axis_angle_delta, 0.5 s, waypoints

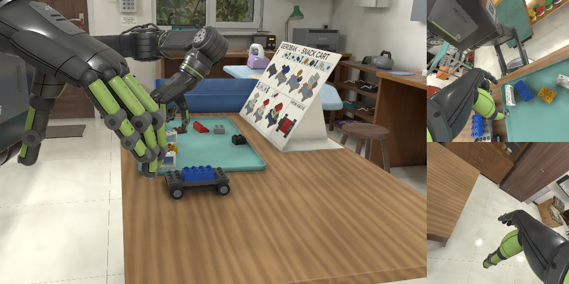R 402 -423 1047, 1 0 -100, 100 0 1, 96, tips 15 -12 123, 21 106 124, 4 106 125, -13 107 122, -28 104 102. L 382 162 900, 2 0 -100, 90 43 1, 46, tips 15 -5 124, 15 -89 125, 6 -44 74, -10 -40 66, -22 -39 59. Base. Camera 528 -783 1180, -4 95 -31, 100 4 2

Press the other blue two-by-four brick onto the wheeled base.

right position: 0.0 0.0 0.0; rotation: -0.02 0.57 -0.82 0.1; thumb: 0.0 0.0 0.0
left position: -2.8 4.1 -2.6; rotation: 0.16 0.22 0.96 2.3; gripper: 4.6; thumb: 0.0 0.0 0.0; index: 0.0 0.0 0.0; middle: 0.0 0.0 0.0; ring: 0.0 0.0 0.0; little: 0.0 0.0 -0.1
base: 0.0 0.0 0.0
